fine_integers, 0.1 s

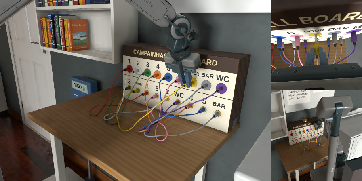R 768 -60 168, 42 9 -90, 19 -98 0, 13. Camera 160 -542 394, 58 75 -32, 79 -61 1
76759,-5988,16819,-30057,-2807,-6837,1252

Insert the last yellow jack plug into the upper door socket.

77966,-5675,16784,-30062,-2814,-6844,44
